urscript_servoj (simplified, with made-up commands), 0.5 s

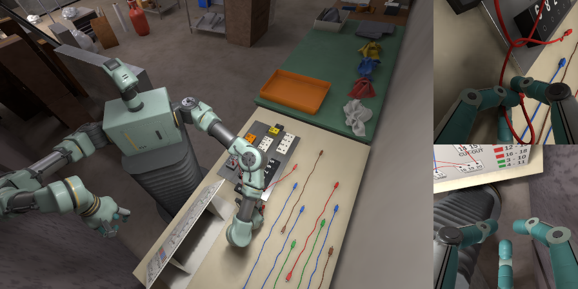R joints 114 31 -87 105 -109 124 -57, 436 -123 299, 0 0 -100, -1 -100 0, 23, tips 0 -20 147, 17 10 146, -17 9 146. L joints 90 31 -126 75 -135 131 123, 454 398 19, -48 59 -65, -41 51 76, 5, tips 0 15 146, -9 5 132, -4 -4 142. Torso joints 339. Base. Camera 717 217 947, -59 8 -80, 27 96 -10
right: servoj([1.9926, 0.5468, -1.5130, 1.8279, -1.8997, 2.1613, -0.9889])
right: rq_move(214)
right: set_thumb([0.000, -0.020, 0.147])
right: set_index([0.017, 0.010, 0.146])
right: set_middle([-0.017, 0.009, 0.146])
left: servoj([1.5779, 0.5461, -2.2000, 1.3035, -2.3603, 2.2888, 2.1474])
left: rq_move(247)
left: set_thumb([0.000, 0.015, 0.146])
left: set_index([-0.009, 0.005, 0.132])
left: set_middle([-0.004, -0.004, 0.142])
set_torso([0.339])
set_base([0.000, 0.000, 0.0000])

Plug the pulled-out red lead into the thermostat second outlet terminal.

right: set_index([0.017, 0.010, 0.147])
right: set_middle([-0.017, 0.010, 0.147])
left: rq_move(255)
left: set_thumb([0.000, 0.015, 0.147])
left: set_index([-0.005, 0.002, 0.136])
left: set_middle([-0.002, -0.001, 0.139])
